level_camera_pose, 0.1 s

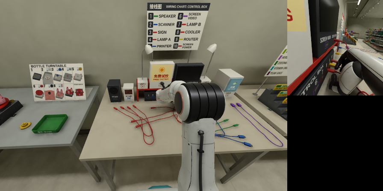R 300 594 720, 20 82 54, 97 -24 2, 8, tips 25 45 155, 25 88 157, 9 62 105, -14 57 94, -30 55 85. Base. Head -3 37. Camera 622, 0 60 80, 100 0 0
R575648430520582554597476502008t500500500i500500500m500500500r500500500l500500500 B500500500 E500500

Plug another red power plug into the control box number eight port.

R575649428520582554597476501008i500500499m500500501
